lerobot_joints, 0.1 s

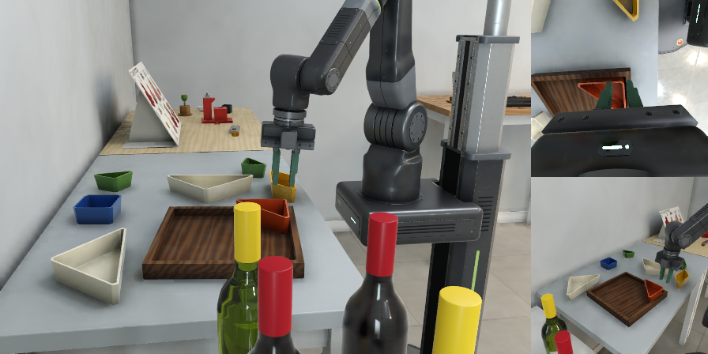R joints -39 19 116 -4 42 -42, 361 144 95, 7 0 -100, -99 11 -7, 24. Torso joints 480. Base. Camera 533 1152 416, -12 -95 -30, -99 13 0
{"j1.pos": -38.5, "j2.pos": 18.6, "j3.pos": 116.2, "j4.pos": -3.8, "j5.pos": 42.0, "j6.pos": -42.4, "grip.pos": 22, "t1.pos": 479.9, "forward.pos": 0.0, "left.pos": 0.0, "turn_left.pos": 0.0}

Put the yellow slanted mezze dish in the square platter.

{"j1.pos": -28.6, "j2.pos": 17.5, "j3.pos": 116.8, "j4.pos": -0.5, "j5.pos": 45.0, "j6.pos": -54.8, "grip.pos": 22, "t1.pos": 479.9, "forward.pos": -0.1, "left.pos": 0.2, "turn_left.pos": 0.0}
